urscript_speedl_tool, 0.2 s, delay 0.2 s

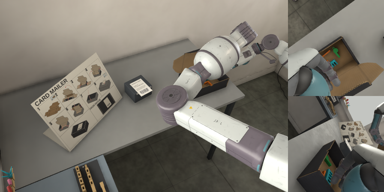R 488 974 1080, -38 87 33, -85 -18 -50, 20, tips 21 38 153, 30 78 155, 6 79 155. L 330 801 1023, -39 38 84, -16 -93 34, 30, tips 21 -32 153, 30 -83 154, 5 -83 154. Base. Camera 1081, 0 75 66, 100 0 0

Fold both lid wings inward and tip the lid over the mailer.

speedl(in_tool([-0.089, -0.113, -0.064, -0.25, -0.53, -0.79]), a=5) # right
rq_move(179) # right
set_thumb([-0.001, -0.035, -0.001]) # right
set_index([0.000, 0.034, 0.000]) # right
set_middle([0.000, 0.034, 0.000]) # right
speedl(in_tool([0.256, -0.020, 0.040, 0.28, 0.11, -1.41]), a=5) # left
rq_move(157) # left
set_thumb([-0.001, 0.034, 0.000]) # left
set_index([0.000, -0.035, 0.000]) # left
set_middle([0.000, -0.035, 0.000]) # left
set_base([0.000, 0.000, 0.00])
